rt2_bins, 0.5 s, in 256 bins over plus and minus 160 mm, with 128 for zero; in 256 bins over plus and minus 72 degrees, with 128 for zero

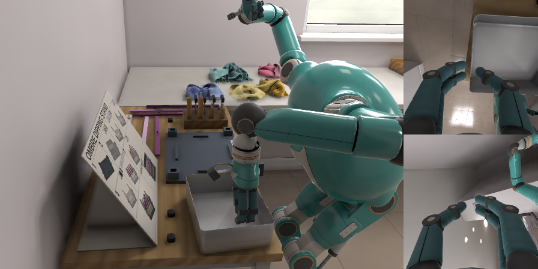R 317 -61 529, 11 95 31, -34 32 -88, 15, tips 0 -17 145, 12 16 146, -12 16 146. L 417 462 117, 0 1 -100, 11 -99 -1, 16, tips 0 17 145, 12 -16 147, -12 -16 147. Base. Camera 570 1126 648, -8 -89 -44, -100 7 3

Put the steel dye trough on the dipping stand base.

0 81 119 113 109 60 140 223 128 128 128 128 128 128 128 128 128 128 128 128 128 128 128 222 128 128 128 128 128 128 128 128 128 128 128 128
